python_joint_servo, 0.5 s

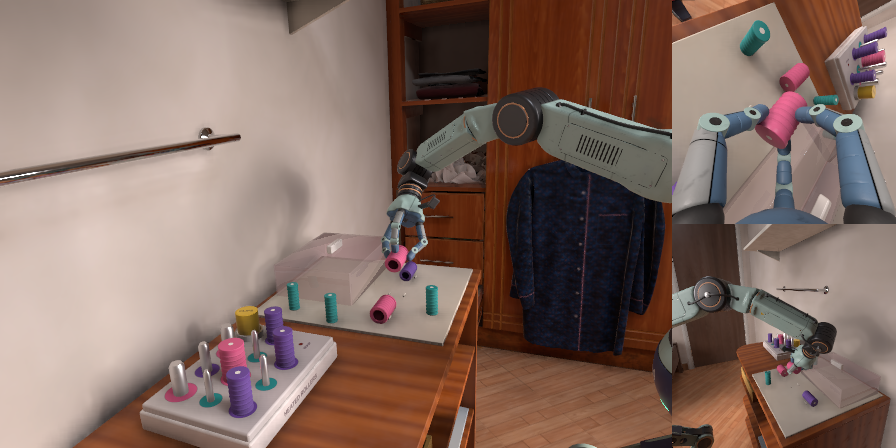R joints 30 53 55 43 90 -71, 549 -152 116, -1 71 -71, 87 36 34, 37, tips 0 -28 146, 20 12 145, -24 14 146. Torso joints 149. Base. Camera 223 850 486, 42 -87 -27, -91 -42 -7
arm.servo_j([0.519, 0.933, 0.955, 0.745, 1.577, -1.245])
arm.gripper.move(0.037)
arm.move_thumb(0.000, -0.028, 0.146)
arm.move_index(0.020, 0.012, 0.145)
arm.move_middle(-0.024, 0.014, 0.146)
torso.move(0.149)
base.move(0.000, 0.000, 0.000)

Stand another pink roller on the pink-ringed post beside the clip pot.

arm.servo_j([0.448, 0.880, 0.988, 0.719, 1.520, -1.313])
arm.gripper.move(0.019)
arm.move_thumb(0.000, -0.019, 0.143)
arm.move_index(0.015, 0.008, 0.142)
arm.move_middle(-0.016, 0.004, 0.142)
